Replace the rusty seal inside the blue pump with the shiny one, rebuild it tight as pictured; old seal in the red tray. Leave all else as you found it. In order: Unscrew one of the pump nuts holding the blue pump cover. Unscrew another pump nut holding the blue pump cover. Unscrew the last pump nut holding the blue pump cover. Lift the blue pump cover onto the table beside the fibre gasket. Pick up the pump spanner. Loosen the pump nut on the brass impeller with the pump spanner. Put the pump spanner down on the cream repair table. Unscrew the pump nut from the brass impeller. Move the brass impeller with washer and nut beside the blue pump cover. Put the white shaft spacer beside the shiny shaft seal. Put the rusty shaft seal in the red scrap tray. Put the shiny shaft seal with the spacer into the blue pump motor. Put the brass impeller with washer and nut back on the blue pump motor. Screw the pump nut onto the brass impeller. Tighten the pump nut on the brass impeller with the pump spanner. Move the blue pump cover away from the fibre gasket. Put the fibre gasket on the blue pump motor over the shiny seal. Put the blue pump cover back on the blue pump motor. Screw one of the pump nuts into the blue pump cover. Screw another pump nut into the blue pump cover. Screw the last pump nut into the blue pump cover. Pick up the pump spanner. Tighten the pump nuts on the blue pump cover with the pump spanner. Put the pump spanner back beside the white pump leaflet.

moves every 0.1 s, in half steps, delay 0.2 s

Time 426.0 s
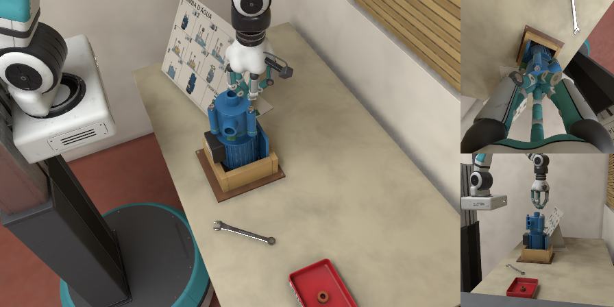C552 R496661422495600505402494517009t500488647i512496647m506510646r491512646l489497647e415540417

hold
Ri499501500
Rl501500499
hold
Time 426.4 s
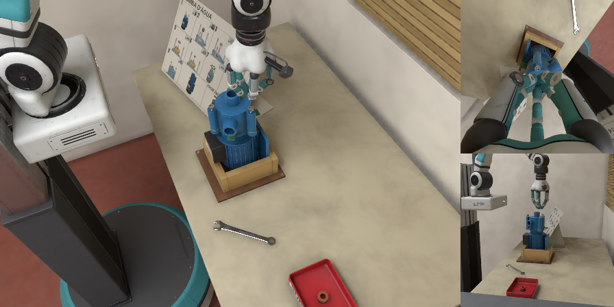C552 R496660422495600505402494517008t500488647i512496647m507510647r492511648l489497647e415540417

R499504498500502500500
R499528498500508500500
R497552497500512500500
R497556497500510500500
R497546497498510500500
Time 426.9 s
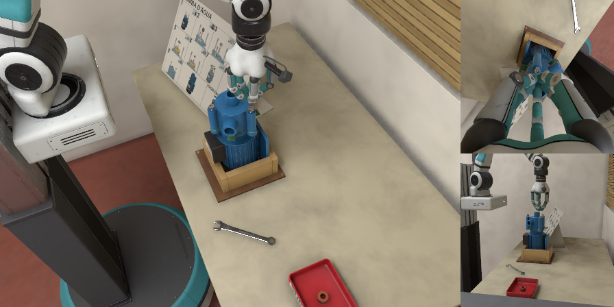C552 R496665422495600505402494521008t500488647i512496648m507510647r493510648l489497647e417541417

R499526498498544501500
R498508500495582503500
R496504499495602505500i498500499r501498499
R496504499495606505500i497500499
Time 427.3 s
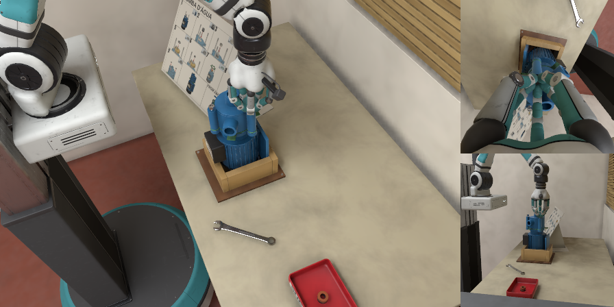C552 R496672421495600504410493544008t500488647i512496648m507510647r493511648l488497647e422543417

R496504499495606505500t500502500l502499500
R496504499495604505500i497501498m498498499l502499499
R496504499495604505500t500502499i496501498r501497498l503499499
R496504499495606505500
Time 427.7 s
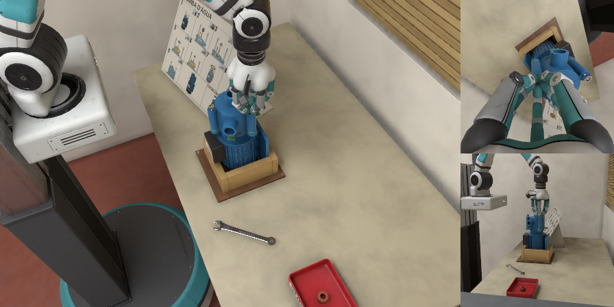C552 R496672421495600504467495594008t500488647i512496648m507510647r493511648l488497647e422543417

R496504499495606505500i496501498r502496498
R498504500497606505500t500502499l503499499
R498504500497606505500i495501498
R496504499495606505500m498497499r502496498l504499499
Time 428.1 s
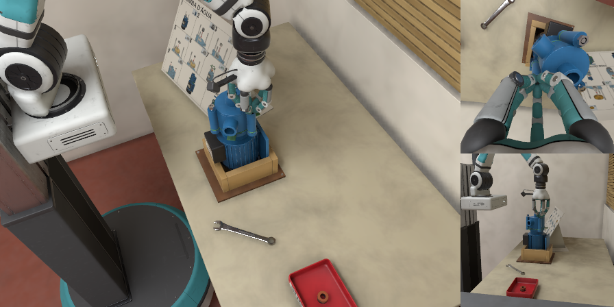C552 R496672421495600504543498590008t500488647i512496647m507510647r493510647l488497647e422543417

R496504499494606507500t500503499i495501497
R496504499495606505500i495502497r502495498
R496504499495604505500i495502497
R496504499495604505500m497497498r503495497l505499498
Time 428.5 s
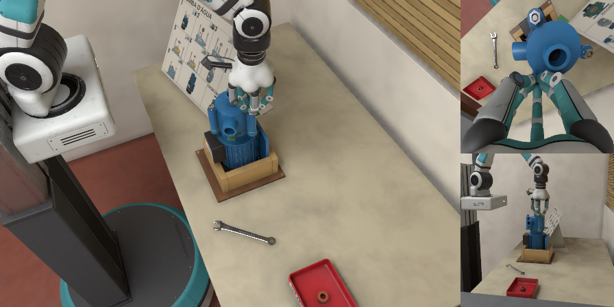C552 R496672421495600504594504534007t500489647i511496647m507509647r493510647l489497647e422543417

R496504499495606505500t500503498i495502497
R496504499495606505500r503495497
R496504499495606505500r503495497
R496504499495606505500
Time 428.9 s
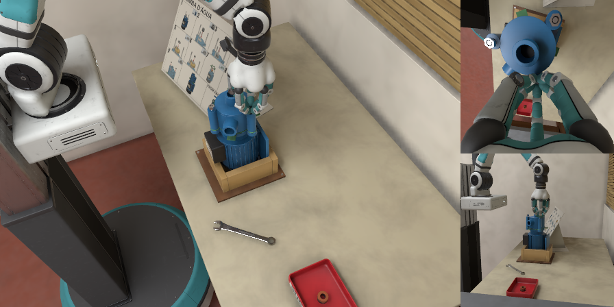C552 R496672421495600504591506458007t500488647i511496647m507509647r493510647l489496647e422543417

R496504499495606505500t500504498i494502497l505500497
R496504499495606505500r503494496
R496504499495604505500m497497497l506500497
R496504499495604505500r504494496
